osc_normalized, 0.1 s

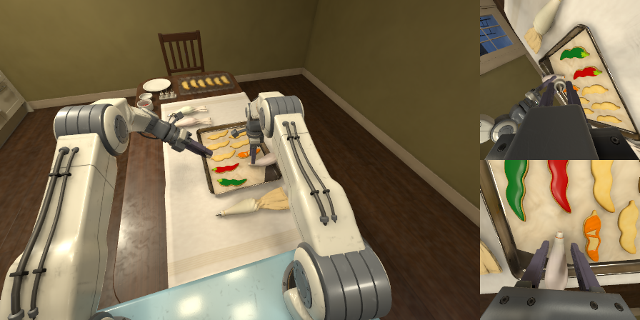R 854 -259 63, 0 0 -100, 98 -18 0, 42. L 814 -56 179, -10 -71 -70, 45 59 -66, 22. Camera 237 -22 731, 67 -19 -72, -28 -96 0

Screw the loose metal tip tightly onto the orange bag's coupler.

[0.000, 0.000, 0.000, 0.000, 0.000, 0.000, -0.05, 0.001, -0.022, 0.009, -0.020, 0.070, 0.086, 1.00]
